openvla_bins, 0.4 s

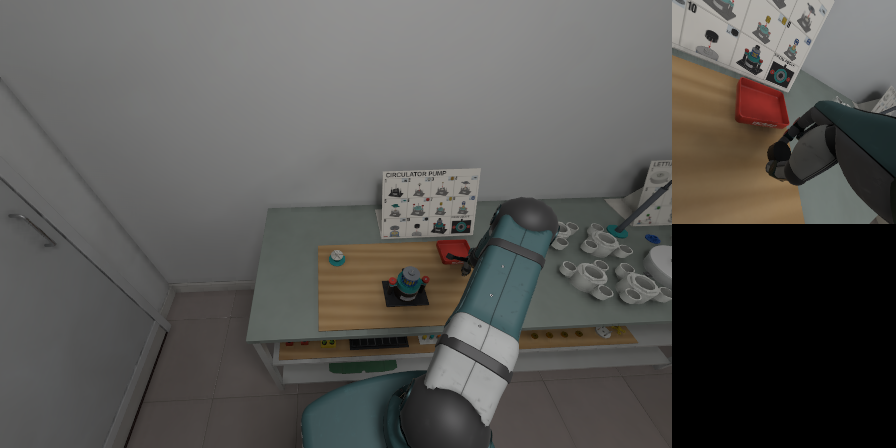R 482 168 1046, 0 69 73, 56 -60 57, 15, tips 15 27 124, 16 68 125, 6 45 63. Camera 1739, 0 -68 -73

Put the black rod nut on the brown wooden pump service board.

129 141 143 127 129 128 1 128 128 128 128 128 128 128 128 128
